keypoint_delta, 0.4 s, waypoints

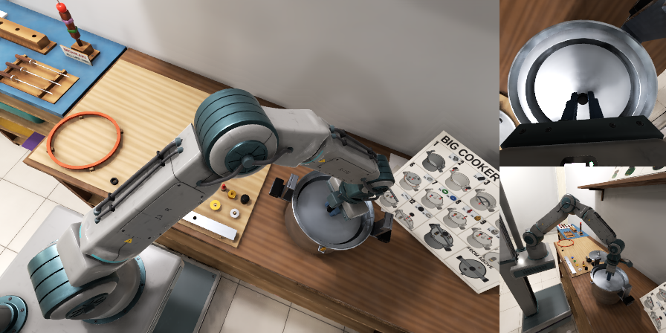R 313 714 250, -1 100 -1, 33 0 -94, 19. Base. Camera 1626, 10 88 46, 99 -11 0

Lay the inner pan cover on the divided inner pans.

R499501500497500512507500488 B500500500
